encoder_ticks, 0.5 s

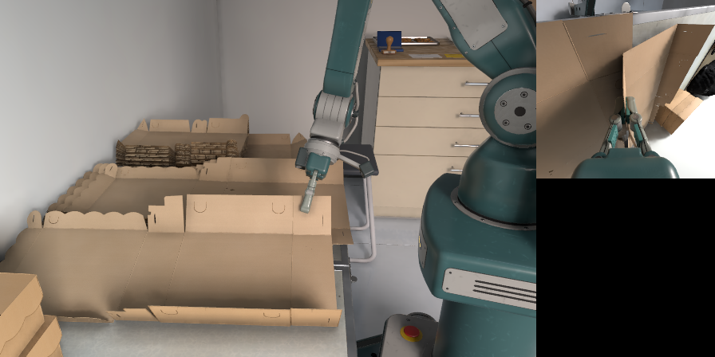R joints 17 33 137 71 40 -96, 351 28 86, 10 61 -79, -23 78 58, 0. Base. Camera 153 751 499, 32 -85 -43, -94 -35 -2
2241,2426,3612,2855,2508,953,0,0,0,2048

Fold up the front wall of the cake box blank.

2314,2544,3515,2764,2691,1037,0,0,0,2048
